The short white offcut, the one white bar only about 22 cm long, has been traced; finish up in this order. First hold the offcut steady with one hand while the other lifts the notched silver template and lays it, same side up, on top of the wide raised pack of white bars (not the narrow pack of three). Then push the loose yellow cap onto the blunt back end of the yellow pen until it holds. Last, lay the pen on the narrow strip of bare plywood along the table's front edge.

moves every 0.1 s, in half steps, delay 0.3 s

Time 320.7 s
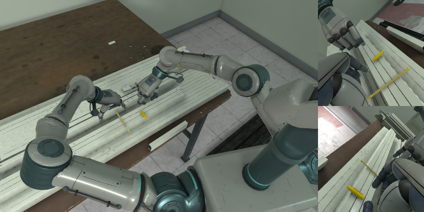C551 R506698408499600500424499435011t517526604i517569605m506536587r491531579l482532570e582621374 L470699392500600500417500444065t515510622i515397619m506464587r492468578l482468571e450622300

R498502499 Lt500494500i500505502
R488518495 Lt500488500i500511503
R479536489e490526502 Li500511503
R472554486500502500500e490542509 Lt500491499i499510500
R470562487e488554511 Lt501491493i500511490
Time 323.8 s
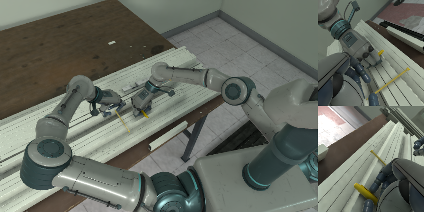C551 R500716405500600500424500435002t517529604i520555603m506536587r491531579l482532570e579635376 L470699392500600500417500444007t517471604i518434605m506464587r491469578l481468571e450622300

R501482496m500498496r500499496l501500497
R510476483m500499496r500499496l501500497
R519474469500500502500t500502499i500497499m500499496r500499496l501500497
R519476450500500510500
R510484440499500521500m500500497r500500497
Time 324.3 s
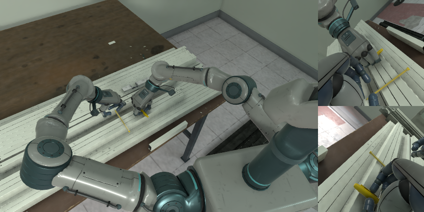C551 R501714405500600500424500435000t517531604i520555603m506534581r492530574l483531565e579634376 L470699392500600500417500444007t517471604i518434605m506464587r491469578l481468571e450622300

R495496437499498531500
R484506442500496535500
R481510445501496537500
R481510445499498537500t501502498r500500498 L500504502
R481508445499498537500 L510518506
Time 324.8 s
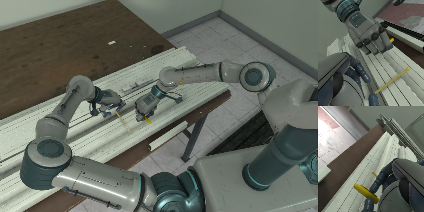C551 R503709393489599501424492435000t517532604i519555603m507533577r492529570l483531562e590620377 L470699392500600500417500444007t517471604i518434605m506464587r491469578l481468571e450622300

R481508445499498537500 L521534511
R481510445501496539500 L526552512
R480512449501496537500 L522562513
R476514460500498533500 L512556507
R473520474501500529500 L505544503500498500500
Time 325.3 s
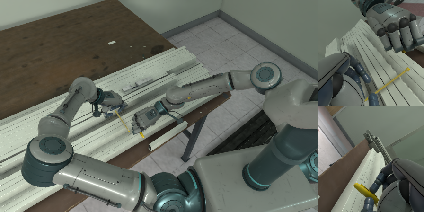C551 R496711376453588500434465433000t518532604i519555603m507533576r492529569l483531561e603631386 L472702393500600500417500444007t517471604i518434605m506464587r491469578l481468571e450623303

R476522495500500518500 L500530500
R482520512 L498518500
R491512513 L498508500
hold
hold
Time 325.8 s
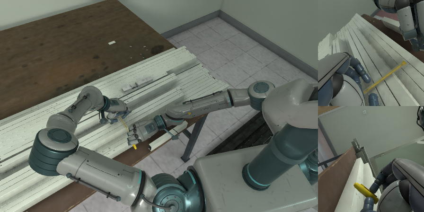C551 R489715368431573500447450432000t518532604i519555603m507533576r492529569l483531561e610654388 L476716395500600499417500444007t517471604i518434605m506464587r491469578l481468571e451626309

hold
L500502498t500495500i500504500
L500500498
Li500504500
Li501505499
Lt500498500i501505499
